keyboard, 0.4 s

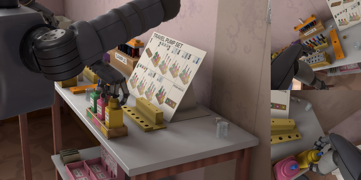R -65 474 1212, 0 100 0, 92 0 -39, 37, tips 15 21 124, 24 73 125, 7 73 125, -10 40 66, -21 39 59. L -361 333 1592, 0 100 0, -73 0 -68, 96, tips 15 12 123, 21 -106 124, 4 -106 125, -13 -107 122, -28 -104 102. Base. Camera 1413, 0 34 94, 100 -1 0

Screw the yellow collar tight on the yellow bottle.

R> a1 q29
